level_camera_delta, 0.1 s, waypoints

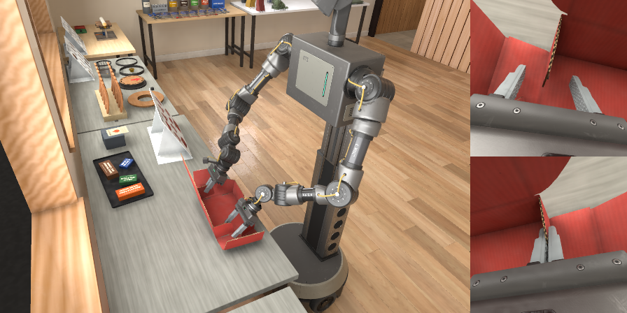R -107 1067 1254, -51 84 -20, -36 0 93, 2. L 12 1083 1029, -65 72 -26, -37 0 93, 73. Base. Camera 1125, 1 57 82, 100 -3 0

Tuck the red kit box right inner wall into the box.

R509511503494500514498 L498508498500500502445 B500500500
